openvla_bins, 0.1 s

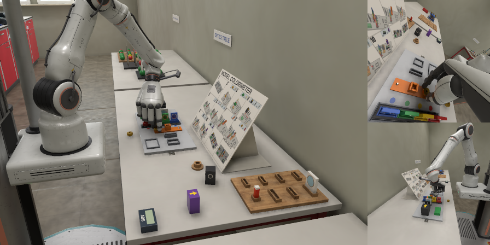R -120 16 1353, 0 92 40, -4 40 -92, 0, tips 6 51 177, 35 79 179, 9 63 99, -14 58 88, -31 58 79. Base. Camera 592, -1 -92 -40

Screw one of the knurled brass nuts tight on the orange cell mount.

128 128 128 128 128 128 0 129 128 128 127 129 129 128 128 128 128 128 128 128 128 128 128 128 128
